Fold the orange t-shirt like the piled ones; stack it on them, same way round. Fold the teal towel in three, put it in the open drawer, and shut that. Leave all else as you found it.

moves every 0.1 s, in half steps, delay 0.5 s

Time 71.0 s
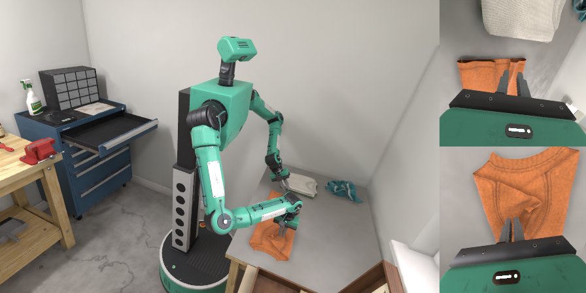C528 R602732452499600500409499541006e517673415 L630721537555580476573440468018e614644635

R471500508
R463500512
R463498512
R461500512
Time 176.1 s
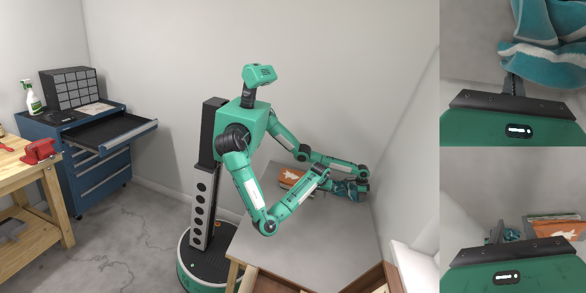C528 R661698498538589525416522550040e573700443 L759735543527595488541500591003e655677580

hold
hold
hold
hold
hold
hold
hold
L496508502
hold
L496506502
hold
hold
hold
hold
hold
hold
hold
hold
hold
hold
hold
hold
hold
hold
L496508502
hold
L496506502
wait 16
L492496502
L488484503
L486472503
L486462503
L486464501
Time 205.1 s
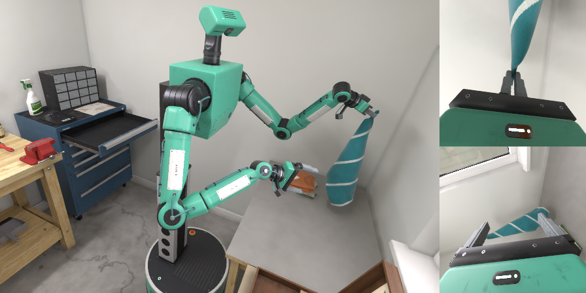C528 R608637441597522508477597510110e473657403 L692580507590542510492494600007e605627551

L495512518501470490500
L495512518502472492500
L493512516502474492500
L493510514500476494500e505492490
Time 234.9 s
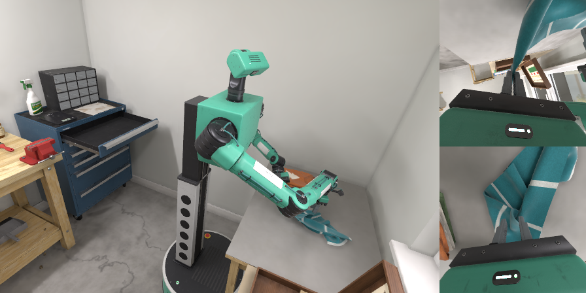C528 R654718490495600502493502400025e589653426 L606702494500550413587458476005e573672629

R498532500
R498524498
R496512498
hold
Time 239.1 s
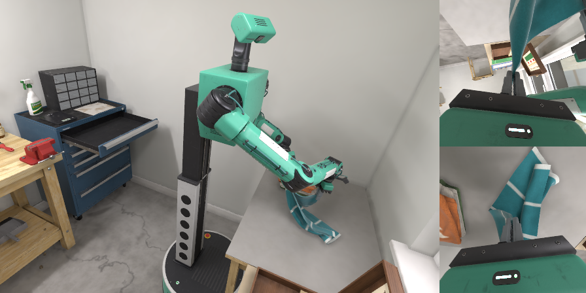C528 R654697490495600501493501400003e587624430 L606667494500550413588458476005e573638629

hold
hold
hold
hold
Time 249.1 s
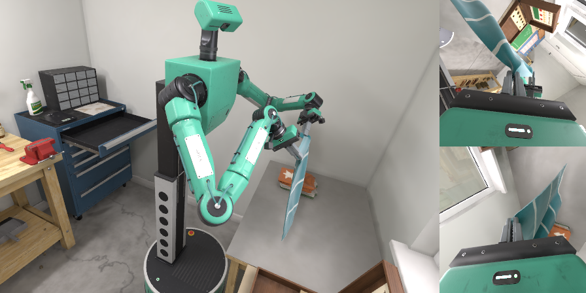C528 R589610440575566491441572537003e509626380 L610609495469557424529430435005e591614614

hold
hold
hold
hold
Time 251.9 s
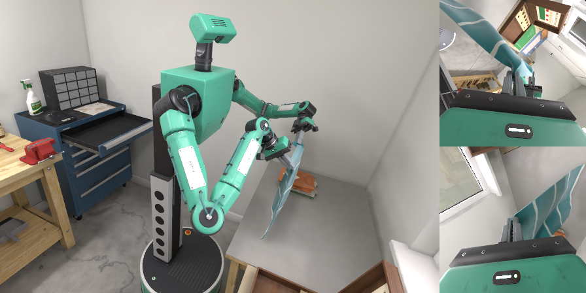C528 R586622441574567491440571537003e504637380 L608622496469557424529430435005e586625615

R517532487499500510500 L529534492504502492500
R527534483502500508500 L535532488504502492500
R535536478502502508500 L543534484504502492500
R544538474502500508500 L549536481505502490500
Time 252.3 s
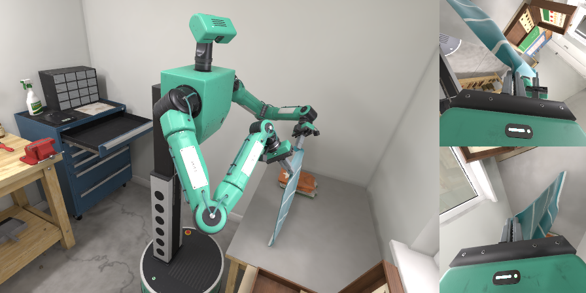C528 R587627440568573488435567536003e506637382 L610628496468559426524430433005e586627614

R550540471501500510500 L555536481505502490500
R554542469501500510500 L557538479507502490500
R554544469499502510500 L557542479507502488500
R554548471499502510500 L557544479507500488500
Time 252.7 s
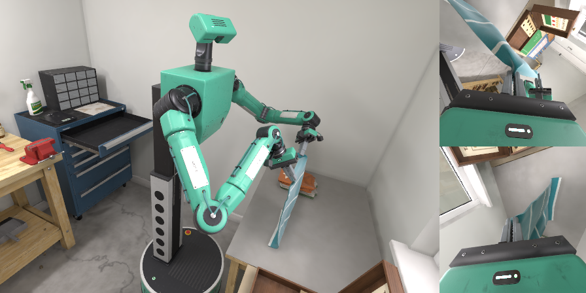C528 R591635438561578487429561536003e507637382 L616637494468562428519430431005e587629610

R550548473501500510500 L555546481505498488500
R548548473502500508500 L553548481505498488500
R546548475502500508500 L551548481507498488500
R546548475502500508500 L551546483507498488500
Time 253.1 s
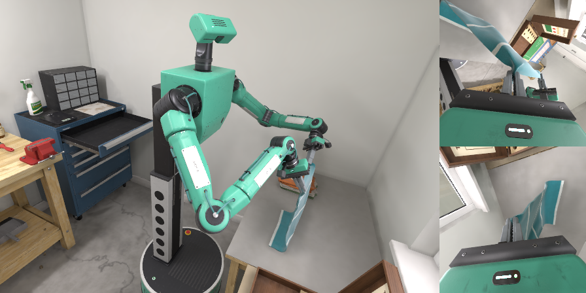C528 R603644432555583488425555537003e509637383 L627645489470566431514431428005e591631601

R546546475502500508500 L549546483507498488500
R543546476500500508500 L547546483505498488500
R539544478500502508500 L545544485505498488500
R537542480502502506500 L541540486505500490500
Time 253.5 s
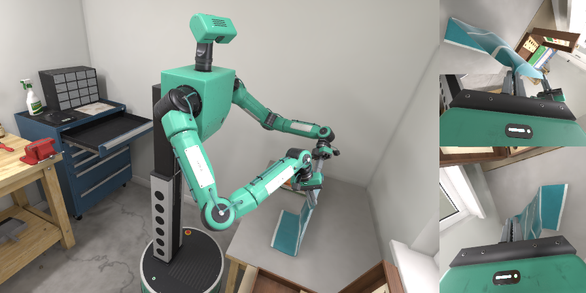C528 R613654427549586488422550538003e513637386 L638654485474570433509433427005e594632592

R533538480502500506500 L539538486507500490500
R531536482500500506500 L535536488505498490500
R527534483500500506500 L531532488505498490500
R525532485500500506500 L529530490504498492500
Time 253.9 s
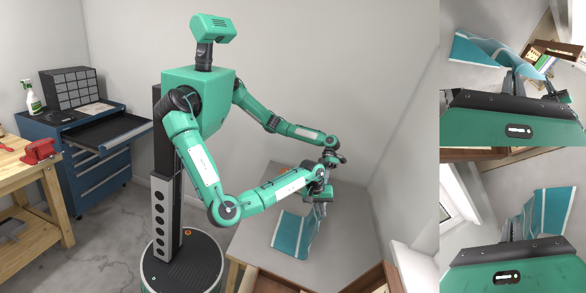C528 R625666422543590489418544538003e518636390 L650666480480574436504435424005e596633582

R525528485500500504500 L529526492504498492500
R523526487500500504500 L527528491504498492500
R521526487500500504500 L525526491502498492500
R517520489500500504500 L518518493502500494500
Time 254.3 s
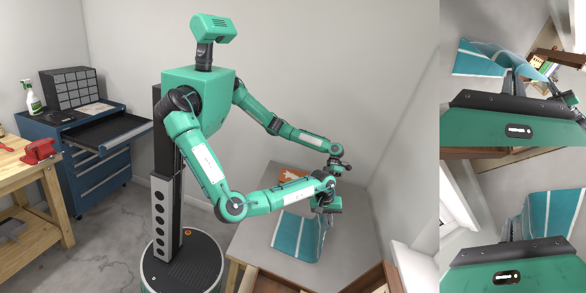C528 R633675418539592490417539539003e524636394 L658675476484577438499437422005e598633574

hold
L502498502
hold
hold
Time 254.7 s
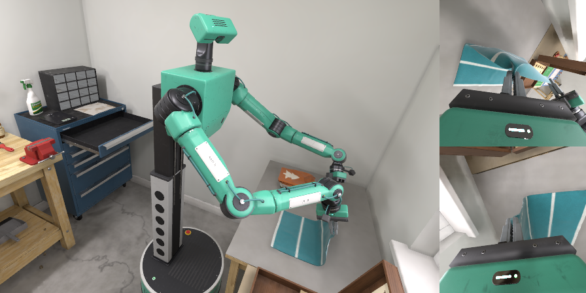C528 R639682416535593490415536539003e529634398 L664682473488579440497439421005e599632567

R496500498
hold
hold
hold
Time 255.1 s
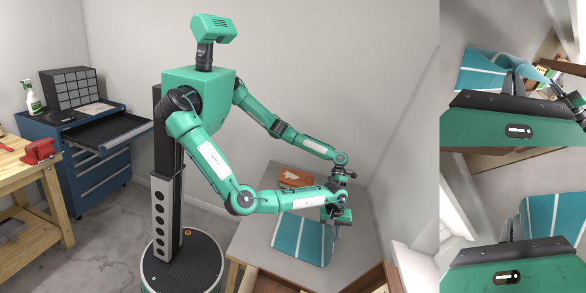C528 R641685414533594490414535539003e531633401 L667685472489579440496440420005e599632563

hold
hold
hold
hold
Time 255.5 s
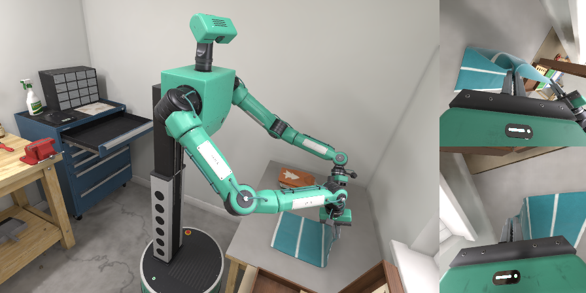C528 R641685414534594490415535539003e531633401 L667685472489579440495440420005e599632563

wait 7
R508504496 L512508501504498492500
R518510495500502498500 L524520499507496486500
R524514495 L530526500509496482500
R524516495498500496500 L530526502509498480500
R522516495 L528526500509498480500
R520518495498500496500 L526528501509496478500
R520520497 L526530503511496477500
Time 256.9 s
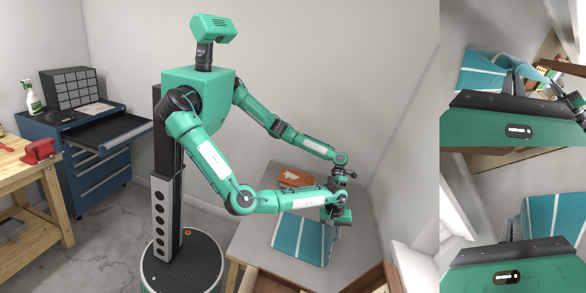C528 R642685414533594490414535539003e532633401 L667686472491580441495440420005e599632563

R520524497498502496500 L522534507513496477500
R518526499496502496500 L518534507513498475500
R512528501496500496500 L509538511514500473500e496506498
R508530504496500496500 L505538514514502471500
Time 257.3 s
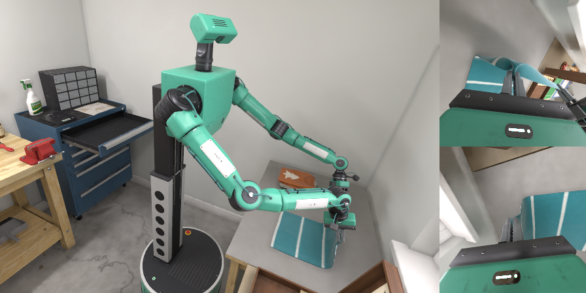C528 R648689414535593490415536539003e536632406 L674692471501584445489446417005e599631558

R502536506496500496500 L501540516514504469500
R495540510496500494500 L499540516514506469500
R491544512496502494500 L495538516514508469500
R487544513494502492500 L493534516514510467500
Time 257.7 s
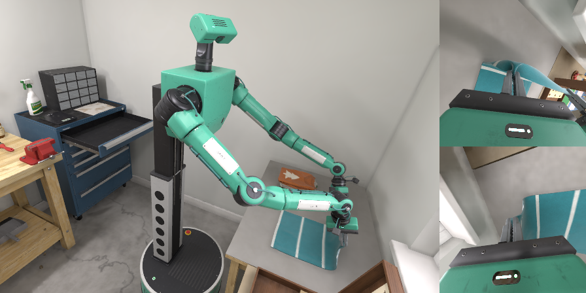C528 R653695414538592489417539539003e540631411 L678700471516586452482455412005e598632556

R485542515494500492500 L491530516512514469500
R481540517494500494500 L487526513510518470500
R479536517496502496500 L483522513508518472500
R473534519496502496500 L481520513506518472500
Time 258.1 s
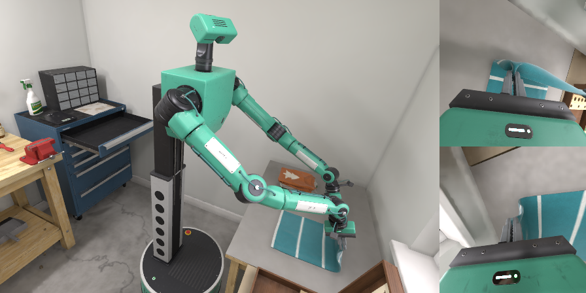C528 R655702415540591487417542538003e541633416 L679708473531586459472467410005e596636559

R471530518494500496500 L479518511505520474500
R469526516494500496500 L477516509507520474500
R469522516496500496500 L479514509505520478500
R469522514498500496500 L479514509503520482500
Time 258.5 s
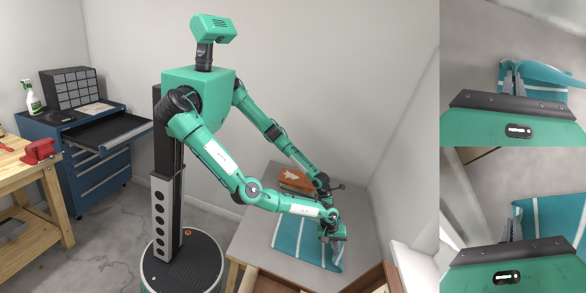C528 R652712418545588483420548537003e538637419 L678716476547580462456485412005e593640563

R471520512498500496500 L481512509501522488500
R473516513498500496500 L479512509501522490500
R475514513498500496500 L481510509500520492500
R475512511 L479508509500520492500
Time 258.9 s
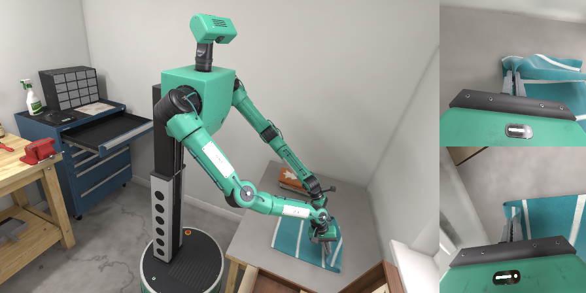C528 R647719422547586479422551536003e533643419 L674721479557572459442499418005e589644569

R477510509498500496500 L481506509500520494500
R478510507 L481506509500518494500
R480508507 L484506505498516494500
R484504505500500498500 L488502503498510496500
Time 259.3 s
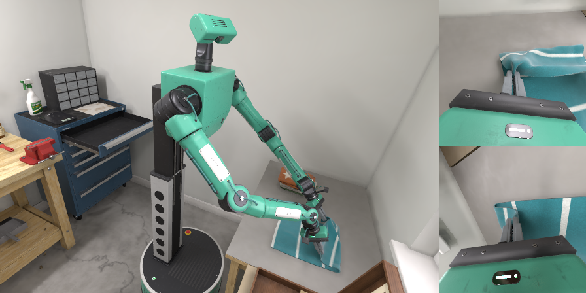C528 R641724425549584478423554535003e528647418 L670724481557566451431506428005e588645574

L494498502500504498500
hold
hold
hold
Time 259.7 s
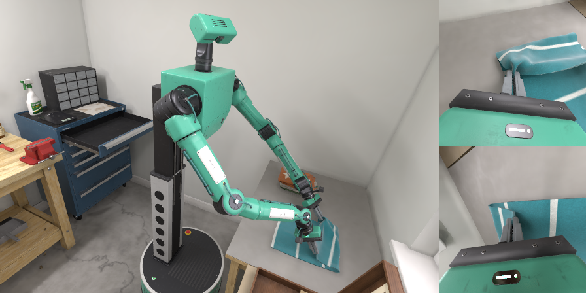C528 R637727427551583477424556534003e524651417 L667726483553564444422510438005e589643577

hold
hold
R498496498
hold
L498498500
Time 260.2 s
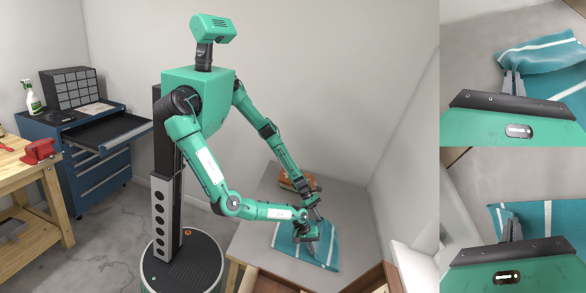C528 R635728428551583477425556534003e522652417 L666727483551562441420511442005e589643578

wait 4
R494504500 L494504498500504502500
R490512497 L490512493502506504500
R488518493 L489516489502508506500
R487518489498498500500 L487518487502510506500
R485516487 L485516485502510508500
R483514485 L485514485502508508500
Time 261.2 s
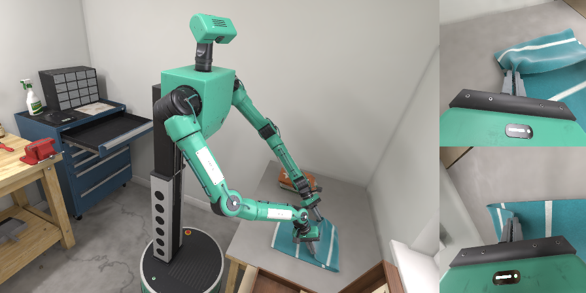C528 R635728428551583477425556534003e522652417 L666727483551562441420511442005e589643578

R485510485 L487510487504506508500
R489506487 L487506487504506508500
R492502492
R496500496
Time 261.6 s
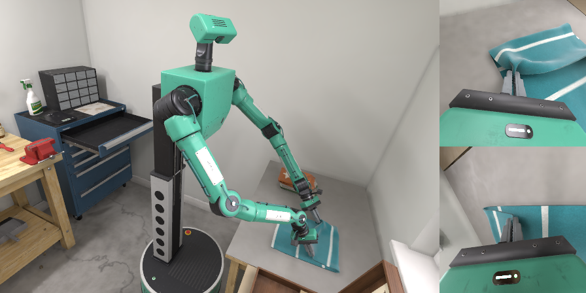C528 R634731427551583477424556534003e521652417 L664731482546565439416508446005e594638574

hold
hold
L498496500
hold
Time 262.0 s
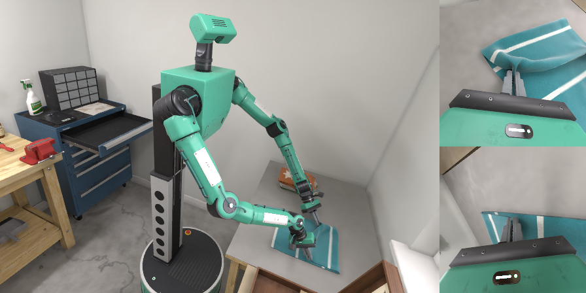C528 R631734424551583477424556533003e519653415 L663733479539568438413504450005e599632566

hold
L494500500
hold
hold
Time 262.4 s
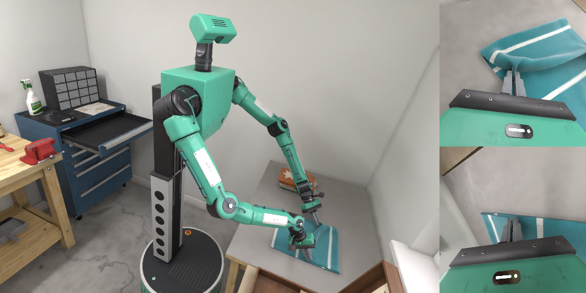C528 R631734423551583477424556533003e518653415 L663733479538568438413504450005e600631565

hold
L496496500
hold
hold
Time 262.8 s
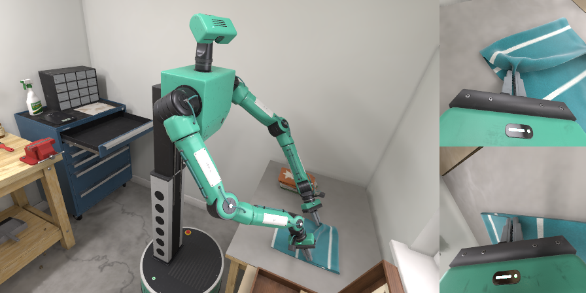C528 R631734423551583477424556533003e518653415 L663733478538569438413503451005e601630565

L496498500
hold
R498498500500500498515 L496498500500500500517
R498498500500500498511
hold
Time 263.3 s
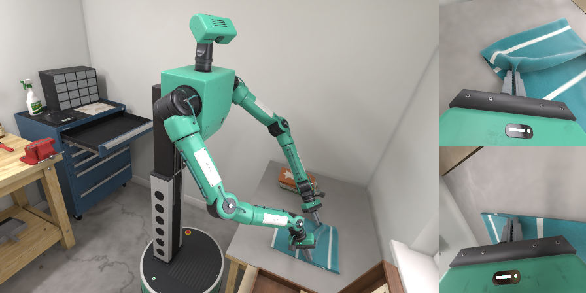C528 R631734423551583477424556533003e518653415 L663732479538569438413503451005e601630565

hold
hold
hold
hold
hold
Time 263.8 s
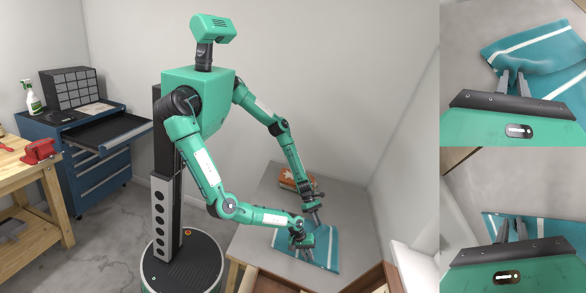C528 R631734423552582477425557533018e518654415 L663733479538569438413503451022e601630565

R494492502500500502534 L481488511500492500526
R490486503 L471476520500486502500
R486484505 L472468530500482502500
R484488505 L479462525498482502500
R488486503502500500500 L483468521500482504500
R490486501502502502500 L485474513500482506500
R488486503 L485478511499482510500e487508519
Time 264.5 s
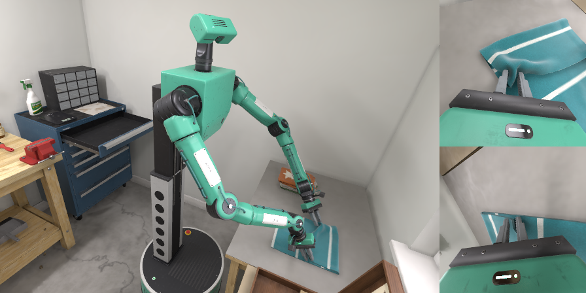C528 R631734423552583477424556533025e518654415 L662732479539569439414503449031e600631568

R488482505 L483478511499484512500e493502516
R486482505 L485476513499482514500
R486480505502500502500 L483478513501480514500
R486480503502500504500 L483480511501480514500
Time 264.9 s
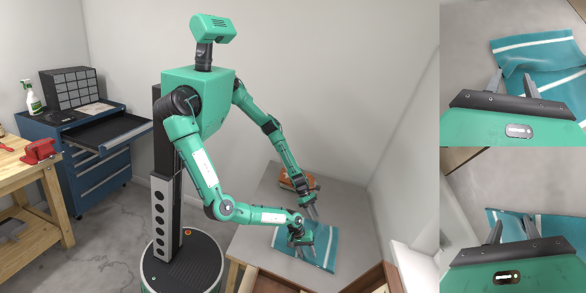C528 R628731424551583477424556533048e516654412 L658725485545570444421501438048e593637583

R486480503502500504500 L483480511499480516500
R484478505502500504500 L485478511499478518500
R482478507504500506500 L485478511501476516500
R484476507504500508500 L485478509501476518500
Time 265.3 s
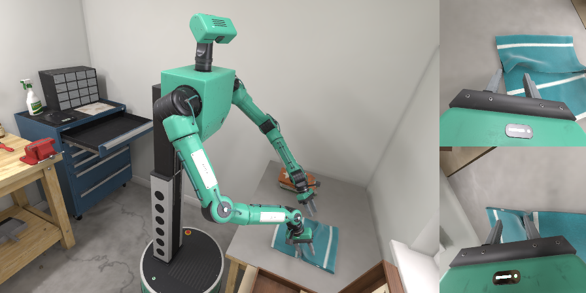C528 R626728425550583477424555534048e513654410 L655720487546573450431494428048e591638588

R484474505504500508500 L483480511501476518500
R482474505504500508500 L485480511501474518500
R480474507504500508500 L483482509501474520500
R480474507504500508500 L485482509499472520500
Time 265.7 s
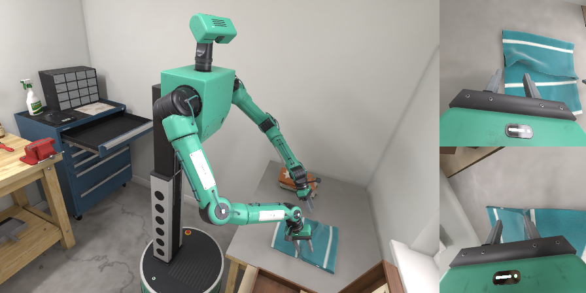C528 R623724426548585478422552535048e512654408 L652717490544579457444487418048e590637591

R480472507504500508500 L483480509499472520500
R480472507504500508500 L481482511501472522500
R480472507506500508500 L481480509501472522500
R480472507505500510500 L480482507501470522500
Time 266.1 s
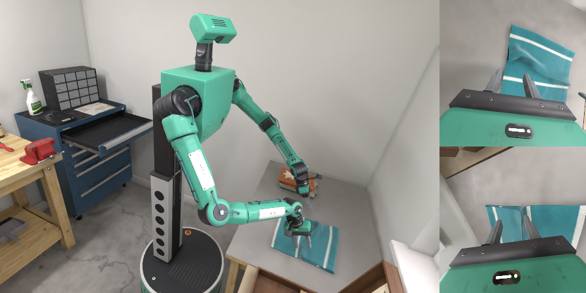C528 R620719428543588481419547536048e511653405 L649713492540585465462481410048e590637592

R480472507503500510500 L478482507501470522500
R480474507504500508500 L475482509501468518500
R478476507504500508500 L477480509501468514500
R478476507503500510500 L477482509503468512500
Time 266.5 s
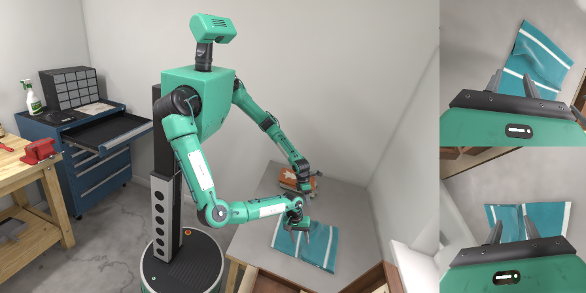C528 R616713429537591483417541537048e510652403 L646709494533590472485476404048e591636592

R479476509503500510500 L477482509503466512500
R479478509505500510500 L478482507503466510500
R479480509505500510500 L478482507503468510500
R480480507503500510500 L478484507501470510500
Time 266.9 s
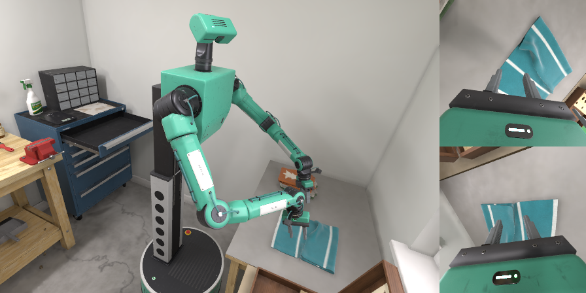C528 R612708431531594486414534539048e510651401 L642705496524595479511476404048e591636592

R479482509503500510500 L478486507501470510500
R479482509505500510500 L477486509503472510500
R481482509506500508500 L478484507504472508500
R482484507504500508500 L480486505502474508500
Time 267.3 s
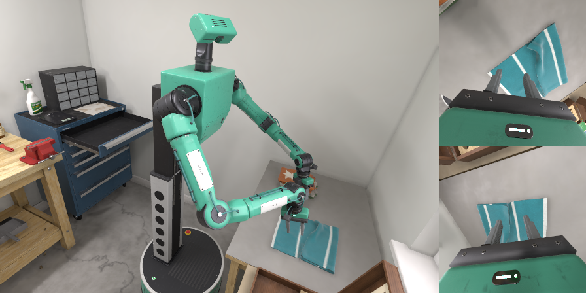C528 R608703433524596489412526540048e510650400 L638702498520597486536480409048e590637591

R482486507504500508500 L480488505502474508500
R484486507504500508500 L482488505504476508500
R484486507504500508500 L480490505504478508500
R484488507504500508500 L482490503502478506500
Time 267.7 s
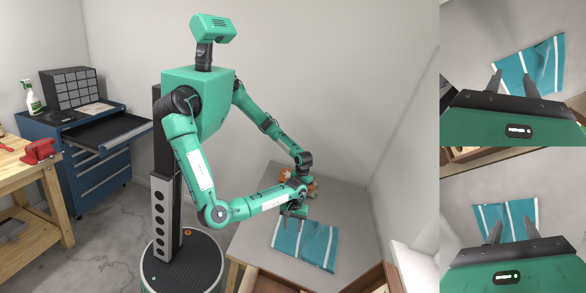C528 R604699435517598492410518540048e510650399 L633699500515598491557484419048e589638591

R486488507504500506500 L482490503502478506500
R486488505502500506500 L484490503502480506500
R486490505502500506500 L484492503502482506500
R486490505504500506500 L484492503502482506500
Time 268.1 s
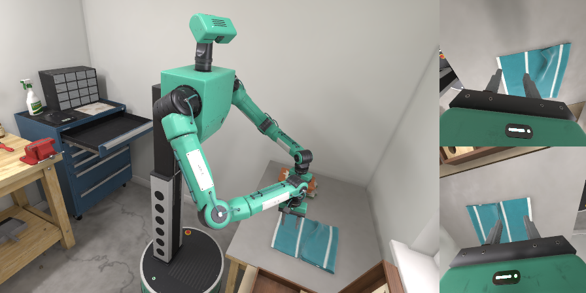C528 R601697436512599495410513541048e511649399 L630697501511599495571488430048e588640590

R488490505504500506500 L484492503502482506500
R488490505502500506500 L484492501502484504500
R488492505502500506500 L486494501502484504500
R492494504 L490496501
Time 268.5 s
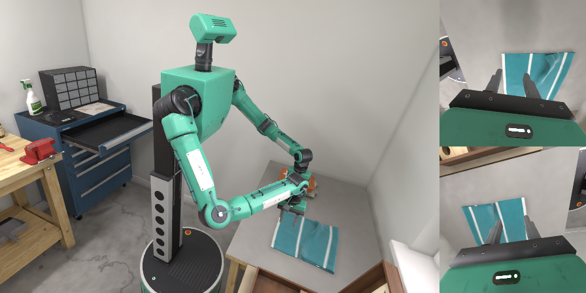C528 R598694438506600497409506541048e511649399 L626695502506600498582494444048e588641589

hold
hold
hold
hold
